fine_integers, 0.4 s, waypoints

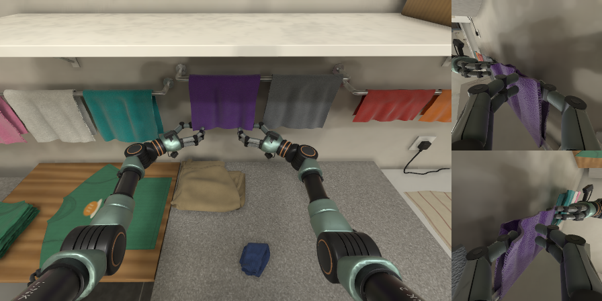R 759 -71 445, 58 81 10, -79 59 -16, 27, tips 0 -23 145, 12 21 147, -12 21 147. L 773 104 438, 60 -80 7, 78 61 14, 26, tips 0 22 145, 12 -21 147, -12 -20 147. Base. Head 0 41. Camera 140 0 886, 75 0 -66, 0 -100 0
75949,-7141,44527,-7917,12737,6340,2691,0,-2281,14527,1152,2143,14678,-1151,2097,14671,77265,10408,43807,7803,13213,-6232,2585,0,2220,14549,1151,-2105,14663,-1152,-2044,14683,0,0,0,-16,7213

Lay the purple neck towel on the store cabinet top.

76052,-8238,45046,-7945,12662,6307,1237,0,-1586,14527,1151,1240,14682,-1151,1295,14675,77337,10729,43925,7805,13209,-6230,986,0,1396,14549,1151,-1303,14667,-1151,-1083,14688,2,-1,-1,-16,7216
